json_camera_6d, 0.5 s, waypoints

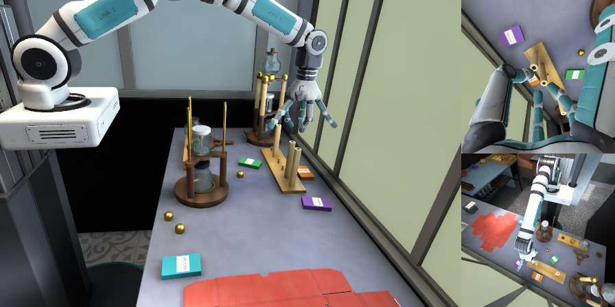R 222 -92 867, -4 90 43, -23 -42 88, 35, tips 0 -25 146, 112 -36 130, 15 20 147, -15 21 147, -108 -35 133. Base. Camera 531, 4 -90 -43
{"arm": {"position": [0.222, -0.092, 0.867], "rotation": [-0.973, 0.058, -0.223, -0.226, -0.425, 0.877], "gripper": 0.035, "thumb": [0.000, -0.025, 0.146], "index": [0.112, -0.036, 0.130], "middle": [0.015, 0.020, 0.147], "ring": [-0.015, 0.021, 0.147], "little": [-0.108, -0.035, 0.133]}, "base": [0.000, 0.000, 0.000]}

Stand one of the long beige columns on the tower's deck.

{"arm": {"position": [0.232, -0.060, 0.884], "rotation": [-0.977, 0.053, -0.206, -0.208, -0.432, 0.878], "gripper": 0.035, "thumb": [0.000, -0.025, 0.146], "index": [0.113, -0.037, 0.130], "middle": [0.014, 0.021, 0.147], "ring": [-0.015, 0.021, 0.147], "little": [-0.112, -0.036, 0.129]}, "base": [0.000, 0.000, 0.000]}
